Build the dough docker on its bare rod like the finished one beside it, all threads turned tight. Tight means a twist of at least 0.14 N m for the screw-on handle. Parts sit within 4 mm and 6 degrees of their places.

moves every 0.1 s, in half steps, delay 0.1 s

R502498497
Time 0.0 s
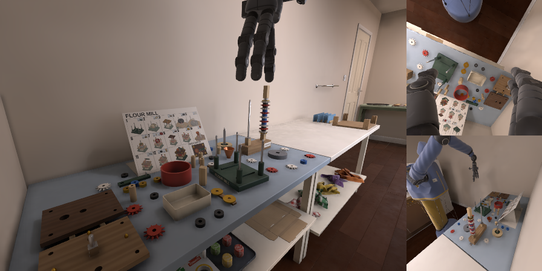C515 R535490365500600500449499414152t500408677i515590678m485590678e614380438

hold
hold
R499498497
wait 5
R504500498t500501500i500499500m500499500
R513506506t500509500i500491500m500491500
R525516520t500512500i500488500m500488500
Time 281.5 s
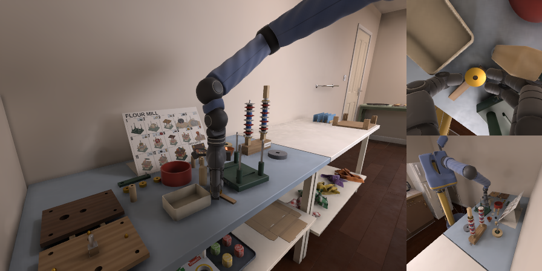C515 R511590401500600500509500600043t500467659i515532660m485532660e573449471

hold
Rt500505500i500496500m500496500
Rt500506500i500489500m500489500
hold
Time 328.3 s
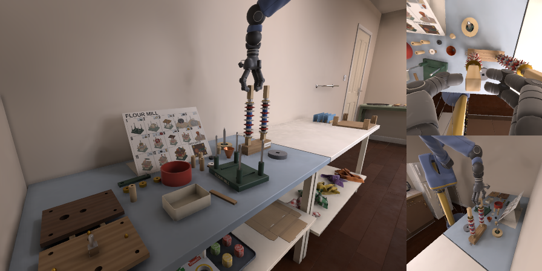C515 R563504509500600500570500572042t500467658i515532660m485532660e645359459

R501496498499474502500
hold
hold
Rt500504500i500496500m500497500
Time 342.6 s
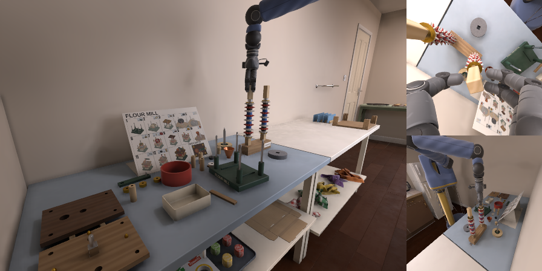C515 R563505509500600500473500404040t500468659i515531660m485531660e660385468

Rt500509500i500488500m500489500
Rt500496498i500500499m500500499
Rt500500496i500497497m500499498
Rt500506493i500494495m500497496
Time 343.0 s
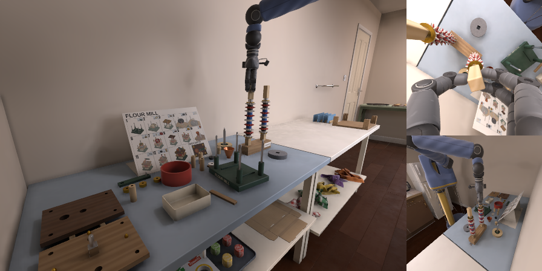C515 R563504509500600500472500404019t500478660i515521661m485519660e660385468

Rt500509495m500495497
R499496497500508500500t500512495i500489496m500491497
R499496497500542500500e496526509
R499496497500576500500t500512495i500486495
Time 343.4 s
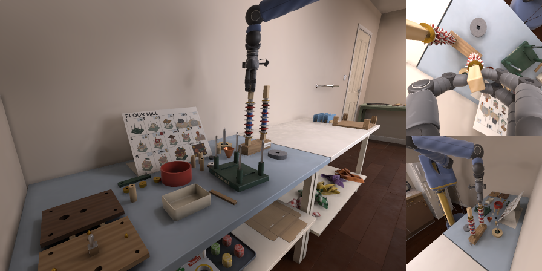C515 R563505509500600500470500404018t500479657i515522659m485517657e660385468

R499498497500592500500t500514494i500485494m500492498
R501498498501596498500t500515492i500484492m500491496e498532511
R499498497501596498500
R499500497500592500500t500517491i500482492m500490496
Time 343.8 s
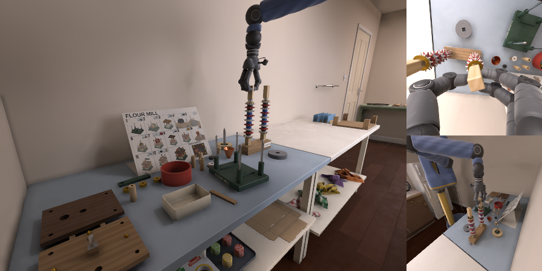C515 R564504509500600500420500439017t500479658i515521660m485516659e662391470

R499500497500562500500i500482491
R499500497500526500500
Rt500515492i500482491m500495498
hold
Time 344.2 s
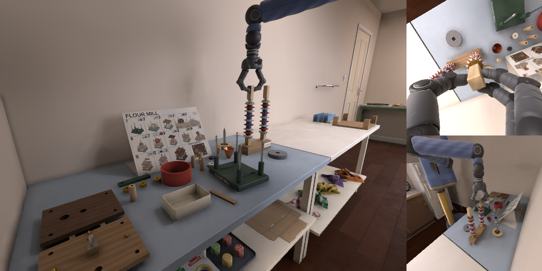C515 R564504509500600500402500479016t500479658i515522661m485513658e662394470

Rt500512494i500485493m500497499
Rt500505497i500493497m500499499
Rt500499500i500501500m500501500
Rt500498500i500502500m500502500
Rt500497500i500504500m500504500
Rt500496500i500504500m500505500
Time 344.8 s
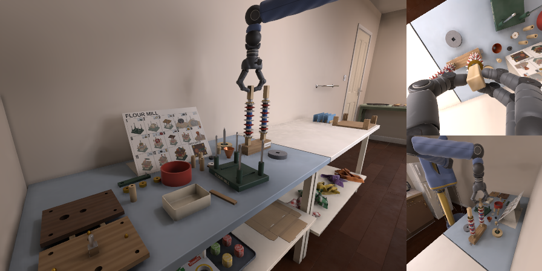C515 R564505509500600500402500480018t500478658i515524661m485514658e662394470

Rt500489502i500509500m500515501
Rt500487501i500509499m500516501
R499496497t500491500i500506499m500513501
Rm500507501
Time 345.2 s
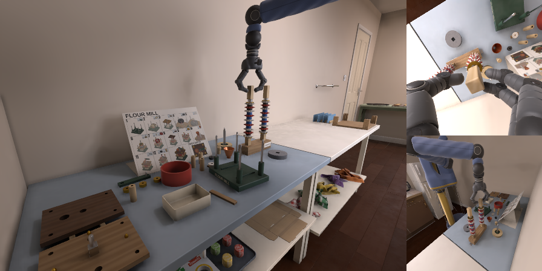C515 R563505509500600500402500480044t500465659i515533661m485530659e662394470

R499496497
R499484497e490490500
R499468497e487464494
R501448496500502500500e481432485
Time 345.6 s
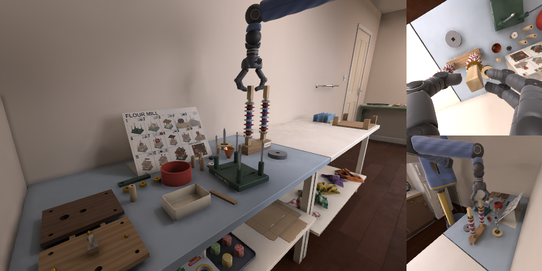C515 R563502509500600500402500480046t500465658i515533660m485533660e662391469

R500432490e477412477
R492436466e479414474
R484448435e489446480
R478462415e489452480
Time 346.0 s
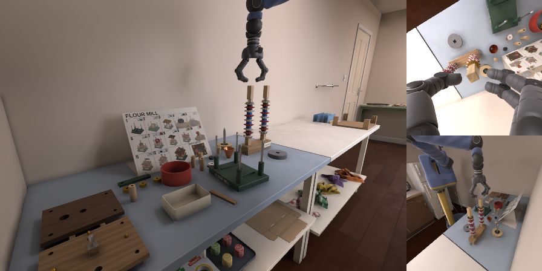C515 R562489502500600500402500481046t500465658i515533660m485533660e660373463

R477468407e488456482
R477474409e490474490
R479476418
R482482437
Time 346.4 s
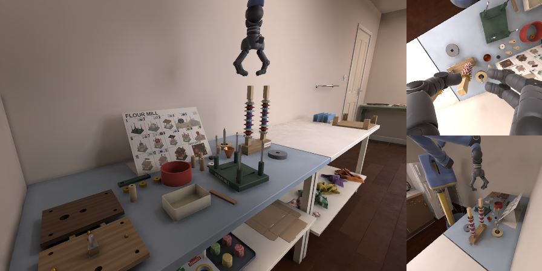C515 R558484486500600501402500481046t500465658i515533660m485533660e660366460

R489488456
R494492474
R497494486
R498496492
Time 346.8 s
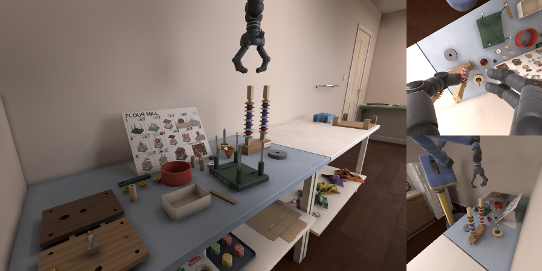C515 R555482478500600500402500481046t500465658i515533660m485533660e660366460

hold
hold
hold
hold
